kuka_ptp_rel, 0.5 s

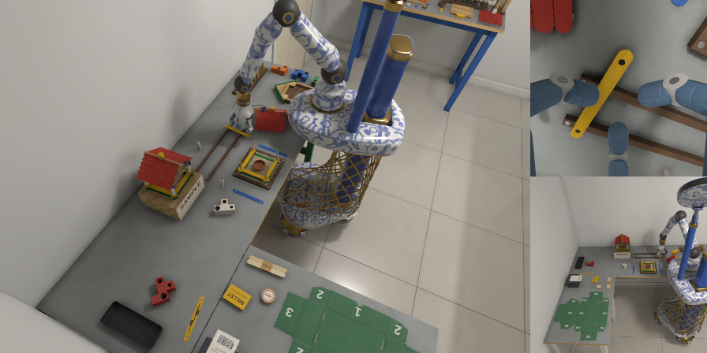R joints -15 36 6 121 -7 24 -45, 423 136 64, -1 1 -100, 32 95 1, 36, tips 0 -26 133, 22 13 133, -23 13 132. Torso joints 584. Base. Camera 141 1228 1183, 9 -59 -80, -98 -19 3

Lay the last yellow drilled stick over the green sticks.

PTP_REL {A1 0.99, A2 3.94, A3 -0.33, A4 -3.42, A5 -0.35, A6 -0.47, A7 -0.63}
GRIP(36.1)
